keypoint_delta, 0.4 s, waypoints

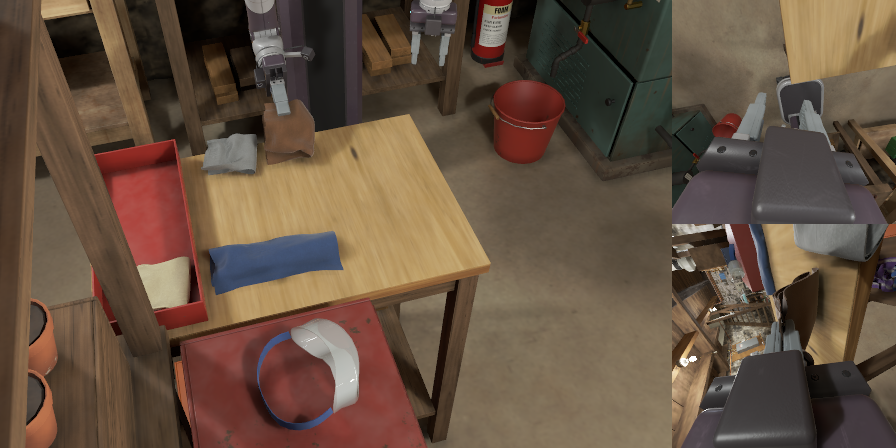R -146 982 1248, 22 37 -90, -9 93 36, 6. L 180 896 1320, -4 100 -6, -99 -4 9, 50. Base. Camera 1874, -2 74 68, 100 3 0

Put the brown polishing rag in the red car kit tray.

R495417480502480495503473488 L500500500 B500500500
